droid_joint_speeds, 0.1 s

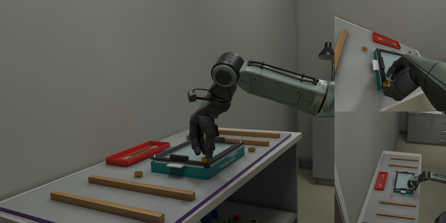R joints 7 9 101 -28 -85 47, 589 -156 96, -1 0 -100, 53 -85 -1, 30, tips 19 32 148, 31 81 149, 8 82 150, -13 50 76. Torso joints 709. Base. Camera 451 879 370, 22 -96 -15, -97 -22 -6

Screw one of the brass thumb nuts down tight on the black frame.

[0.34, -0.18, 0.22, 0.82, 0.50, -1.45, 0.73, 0.000, 0.000, 0.000, 0.000, 0.000, 0.000, 0.000, 0.000, 0.000, 0.000, 0.000, 0.000, 0.000, 0.000, 0.000, 0.00]
